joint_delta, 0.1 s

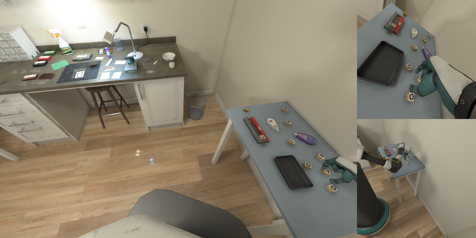R joints 5 56 86 67 -57 -20, 454 -524 917, 0 -1 -100, 97 24 0, 23, tips 15 20 124, 15 73 126, 6 43 74, -10 40 66, -21 39 59. Torso joints 421. Base. Head 18 50. Camera 66 18 1519, 61 20 -77, 31 -95 -1

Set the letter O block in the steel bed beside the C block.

R522532419632469313499t500500500i500500500m500500500r500500500l501500499 B500500500
